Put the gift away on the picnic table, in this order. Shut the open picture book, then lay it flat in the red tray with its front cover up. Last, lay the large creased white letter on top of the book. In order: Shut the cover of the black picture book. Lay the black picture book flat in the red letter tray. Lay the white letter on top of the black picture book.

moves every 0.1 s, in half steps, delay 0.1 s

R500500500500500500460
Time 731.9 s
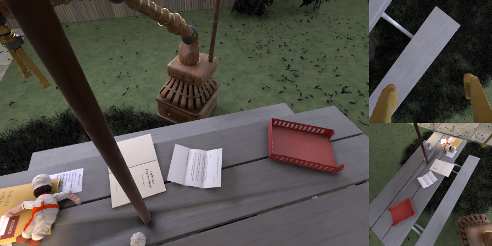C550 R306663459500600500413500550140

R527508494494504495460
R568524483486512488460
R592532478480516483500
R599536474478516482500
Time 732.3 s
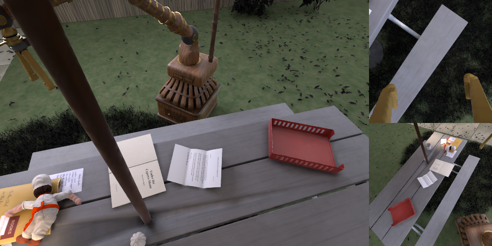C550 R318668456507599491418510556137

R601532473475518480460
R599532476475518480460
R599534476477516480460
R599534474477516480460
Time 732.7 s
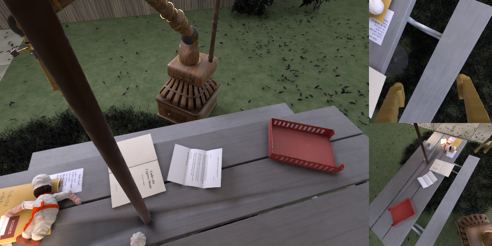C550 R340675450517595473428531562103

R599534474477518480460
R599534476477518480460
R599534476477516480465
R597534474478516482500
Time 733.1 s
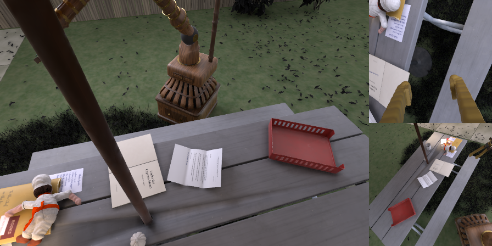C550 R361683444525586455442550564074

R597534474478516482500
R599534476477516480500
R599534476477516480500
R599534474478516482500
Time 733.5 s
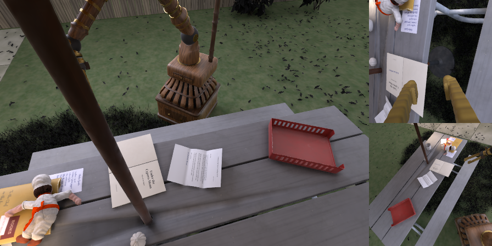C550 R383691438529573438458568561056

R597534474478516482500
R597534476477516480500
R597534476477518480500
R597536474478516482500
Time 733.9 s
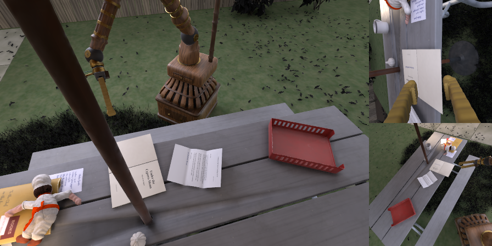C550 R405699433528558423476582553056

R570526483483512486500
R529512493
hold
hold
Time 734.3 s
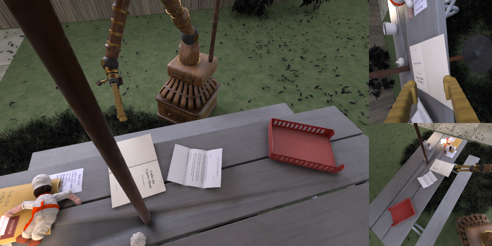C550 R414702430527550418484586548056

R499504498498500499494
R505538494488500495500
R510574491479498494500
R511586482472498492500
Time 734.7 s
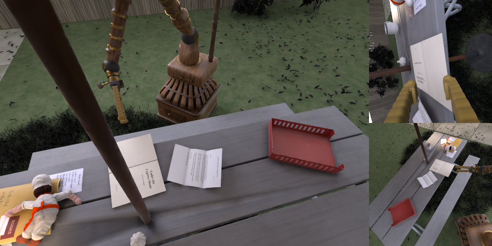C550 R415711429529543415486590541051

R515574473469500489500
R516556464467500487500
R518536457467500489500
R519520452477500493500
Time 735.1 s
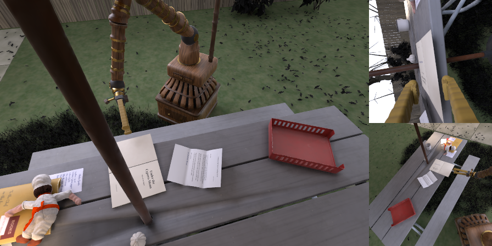C550 R418724421532520407494598519050

R518510449486500496500
R518504450
R518500457
R509498474
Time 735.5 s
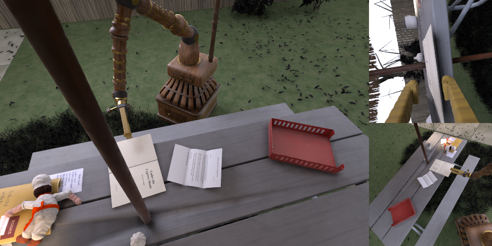C550 R422725411532514406495599514050

hold
hold
R502500499500500500460
R502500499500500500460
R500498500500500500460
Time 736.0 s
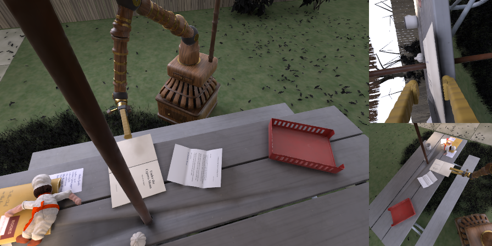C550 R422725410532514406495599514050

hold
R500500500500500500460
R500500500500500500465
hold
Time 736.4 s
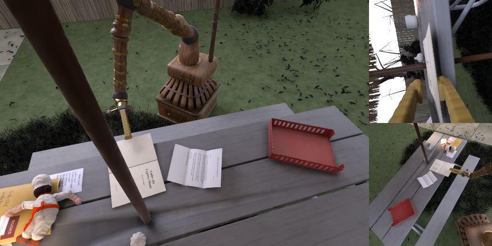C550 R422725410532514406495599514022

hold
hold
hold
hold
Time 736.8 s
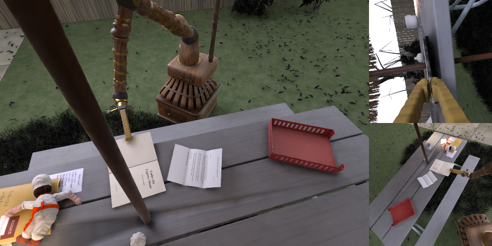C550 R422725410532514406495599514000

hold
hold
hold
R490480528512500505500
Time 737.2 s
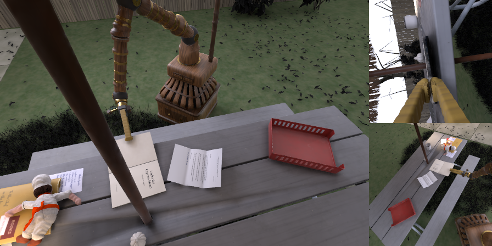C550 R422725410532514406495599514000

R478460557526500509500
R472456573535500512500
R469456576535500512500
R471456576535500512500
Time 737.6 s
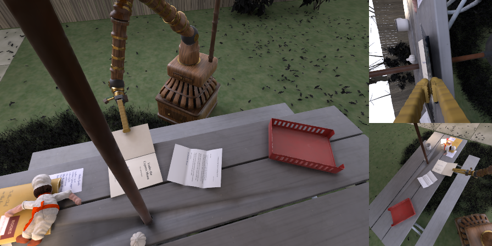C550 R417716424530535411489594533000

R474458573535500512500
R480460563535500512500
R488460548535500512500
R496462526537500512500
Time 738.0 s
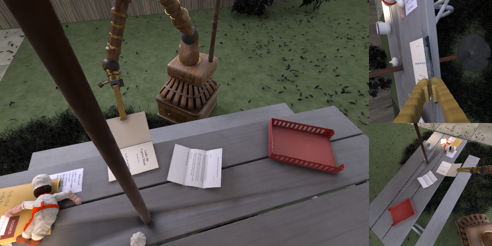C550 R413707437526558423482582555000

R500464506535500512540
R505468488533500513540
R507472477531500511540
R510472470530500510540
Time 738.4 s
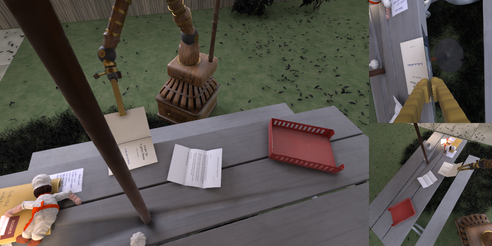C550 R413700436521577439476564573009

R513474467530500510540
R514474462528500510540
R517476453531500511540
R520478444533500511540
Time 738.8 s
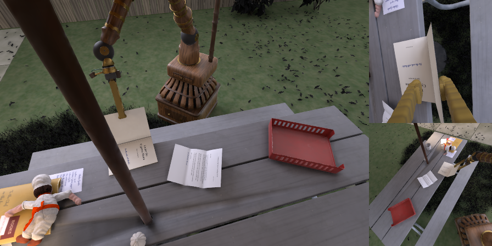C550 R416694427515590458471544585045

R523482432533500513540
R526488421533500513540
R529504418533500513540
R528522420533500511540
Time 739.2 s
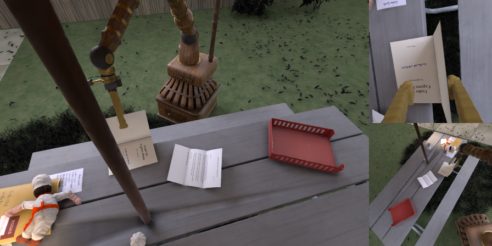C550 R422692410506598483468518593081

R526538427530500510538
R524552436526500511500
R520560444524500509500
R520568448521500506500
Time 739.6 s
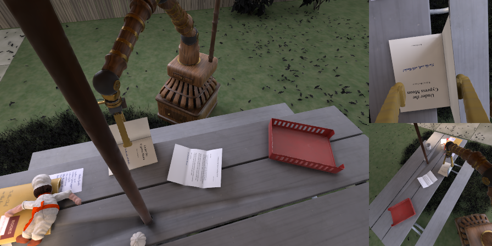C550 R427702395498600505468495595117

R517574455516500505500
R514570464509500503500
R510560472
R508546479
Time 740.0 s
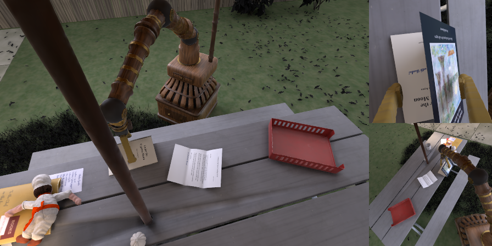C550 R429715388496599514469486594119

R507534483
R505524484
R505514482
R506504479
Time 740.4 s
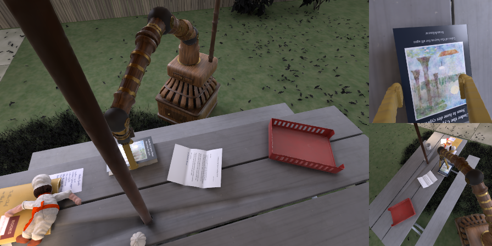C550 R431722383496599513468486594119

R508494479498500501460
R503456489495500504460
R498422501490500507460
R493428512482502516500
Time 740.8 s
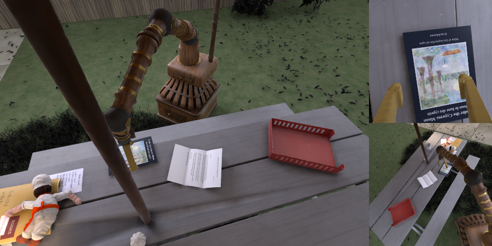C550 R432713380493599509469489594118

R489458520479502525460
R489474526475500529460
R489480531472498525460
R485484534469496522460
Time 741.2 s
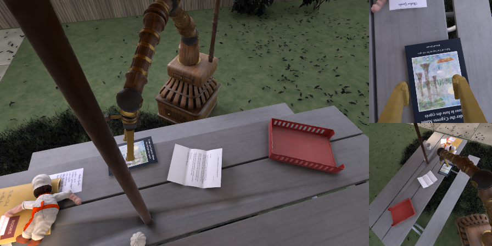C550 R429707386474596491470501595085

R485490538468494518461
R484494543467492514500
R483496547465492509500
R482500551465490500500
